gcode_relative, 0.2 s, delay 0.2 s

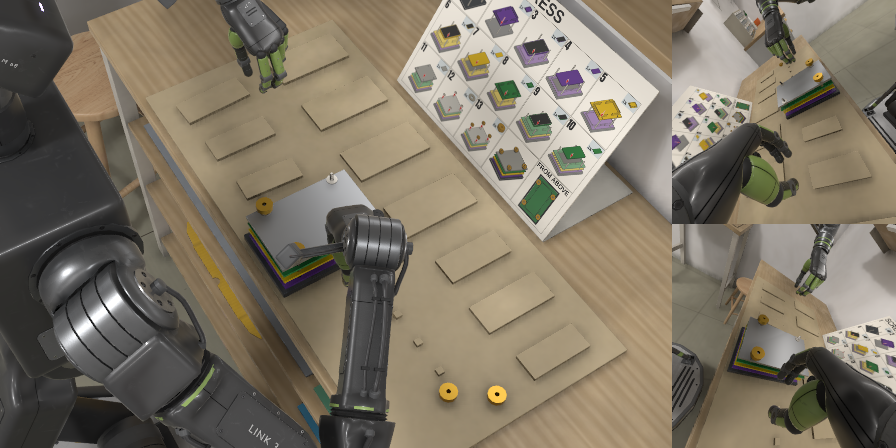R 372 -114 117, 0 1 -100, 35 94 0, 38, tips 15 20 125, 24 73 125, 7 73 125, -10 40 66, -22 39 59. L 438 267 129, 0 0 -100, -25 97 -1, 30, tips 15 -25 125, 24 -69 126, 6 -70 126, -10 -40 66, -21 -39 60. Base. Camera 3 -709 1191, 30 50 -81, 85 -52 0

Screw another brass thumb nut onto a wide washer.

T1 G91 G1 X10.0 Y-46.6 Z-6.4 A0.0 B0.0 C11.1 S38.1
T2 G91 G1 X0.0 Y0.0 Z0.0 A0.0 B0.0 C0.0 S29.2
